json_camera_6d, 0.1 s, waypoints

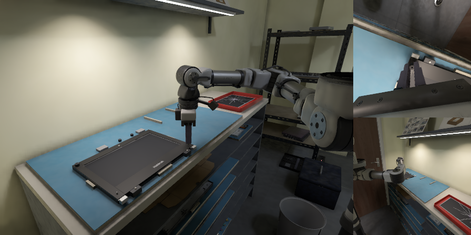R 43 77 701, 2 93 36, -6 36 -93, 11. Base. Camera 376, -2 -93 -36
{"arm": {"position": [0.043, 0.077, 0.701], "rotation": [0.998, 0.001, -0.068, -0.063, 0.364, -0.929], "gripper": 0.011}, "base": [0.000, 0.000, 0.000]}

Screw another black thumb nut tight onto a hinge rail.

{"arm": {"position": [0.043, 0.085, 0.705], "rotation": [0.997, 0.004, -0.072, -0.069, 0.364, -0.929], "gripper": 0.000}, "base": [0.000, 0.000, 0.000]}
